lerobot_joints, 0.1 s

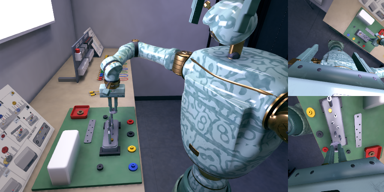R joints 104 72 -99 125 -124 106 129, 389 -324 156, 1 -1 -100, 94 -35 1, 13. L joints 170 22 -102 82 -91 144 -173, 298 107 594, 17 0 -99, 0 -100 0, 110. Torso joints 330. Base. Camera 594 389 631, -40 -78 -48, -90 44 4
{"right_j1.pos": 103.9, "right_j2.pos": 72.4, "right_j3.pos": -98.5, "right_j4.pos": 124.6, "right_j5.pos": -123.8, "right_j6.pos": 105.7, "right_j7.pos": 128.9, "right_grip.pos": 12, "left_j1.pos": 170.2, "left_j2.pos": 22.5, "left_j3.pos": -101.6, "left_j4.pos": 81.8, "left_j5.pos": -90.6, "left_j6.pos": 144.3, "left_j7.pos": -172.7, "left_grip.pos": 100, "t1.pos": 329.7, "forward.pos": 0.0, "left.pos": 0.0, "turn_left.pos": 0.0}

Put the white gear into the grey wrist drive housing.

{"right_j1.pos": 101.8, "right_j2.pos": 63.0, "right_j3.pos": -96.5, "right_j4.pos": 120.2, "right_j5.pos": -122.7, "right_j6.pos": 104.8, "right_j7.pos": 134.5, "right_grip.pos": 7, "left_j1.pos": 170.3, "left_j2.pos": 22.5, "left_j3.pos": -101.5, "left_j4.pos": 81.8, "left_j5.pos": -90.6, "left_j6.pos": 144.4, "left_j7.pos": -172.8, "left_grip.pos": 100, "t1.pos": 329.6, "forward.pos": 0.0, "left.pos": 0.0, "turn_left.pos": 0.0}
